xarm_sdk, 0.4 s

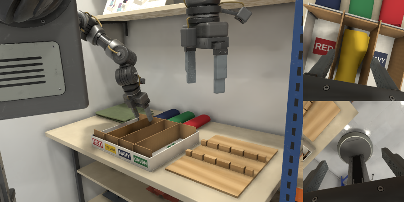R 381 -62 1151, 0 0 -100, 0 -100 0, 110. L 390 495 906, 33 18 -93, 49 -87 0, 72. Base. Camera 114 -545 1259, 28 92 -26, 95 -31 -6
right.set_servo_cartesian([381.2, -61.6, 1151.3, -180.0, 0.0, 0.0])
right.set_gripper_position(850)
left.set_servo_cartesian([390.3, 495.3, 906.3, -180.0, -22.0, 29.4])
left.set_gripper_position(559)
base.move(0.0, 0.0, 0.0)

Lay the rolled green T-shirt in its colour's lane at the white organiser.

right.set_servo_cartesian([381.8, -61.4, 1151.3, -180.0, 0.0, 0.0])
left.set_servo_cartesian([494.6, 555.0, 906.6, -179.9, -21.7, 31.9])
left.set_gripper_position(637)
